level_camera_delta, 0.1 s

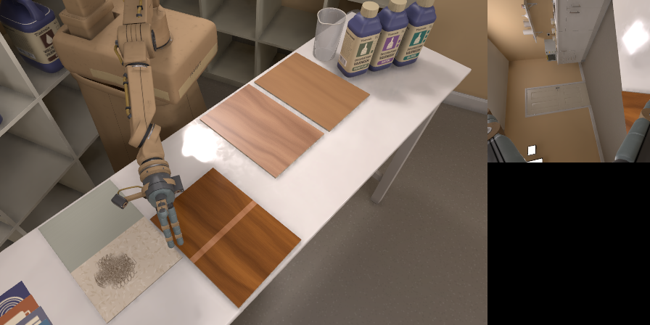R -128 613 275, 33 18 -93, -6 98 17, 106, tips 0 -93 100, 10 92 103, -10 92 102. Camera 1650, 0 81 59, 100 0 0

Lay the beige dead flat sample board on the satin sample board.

R497503492494503498500t500500500i500502499m500502499
